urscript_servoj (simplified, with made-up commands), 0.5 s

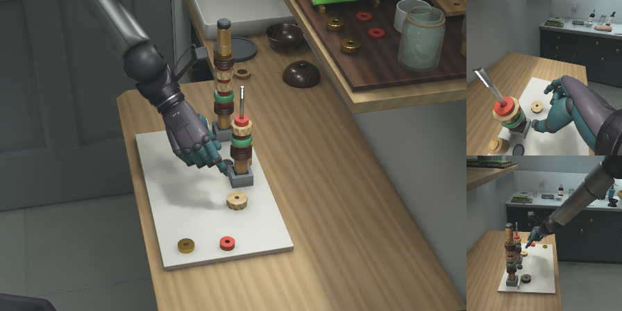R joints -53 59 -42 105 108 -9 5, 614 87 117, 51 19 -83, 36 -93 0, 44, tips 15 6 124, 15 87 126, 6 44 74, -10 40 66, -22 39 59. Torso joints 766. Base. Camera 815 -1091 1061, -12 78 -62, 99 15 1
servoj([-0.9234, 1.0243, -0.7306, 1.8259, 1.8875, -0.1654, 0.0931])
rq_move(137)
set_thumb([0.015, 0.006, 0.124])
set_index([0.015, 0.087, 0.126])
set_middle([0.006, 0.044, 0.074])
set_ring([-0.010, 0.040, 0.066])
set_little([-0.022, 0.039, 0.059])
set_torso([0.766])
set_base([0.000, 0.000, 0.0000])

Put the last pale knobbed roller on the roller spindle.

servoj([-0.7687, 1.1439, -0.6257, 1.6873, 1.9186, -0.1821, 0.0046])
set_thumb([0.015, 0.005, 0.124])
set_index([0.015, 0.088, 0.125])
set_ring([-0.010, 0.040, 0.065])
set_little([-0.021, 0.039, 0.059])
